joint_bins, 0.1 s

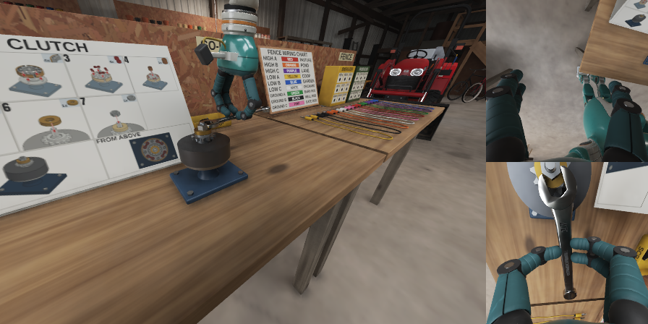R joints 118 84 -117 115 98 -61 49, 442 -318 118, 12 -1 -99, 99 -2 12, 11, tips 0 -16 130, 12 12 131, -12 13 131. L joints 131 79 -88 76 -64 115 -62, 445 355 427, 0 0 -100, 0 -100 0, 126, tips 0 75 145, 12 -74 147, -12 -74 147. Torso joints 475. Base. Head -46 30. Camera 171 -66 212, 60 -62 -50, -72 -70 0

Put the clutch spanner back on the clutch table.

128 127 128 127 128 128 128 0 128 128 128 128 128 128 128 128 128 128 128 128 128 128 128 128 255 128 128 128 128 128 128 128 128 128 128 128 128 128 128 128
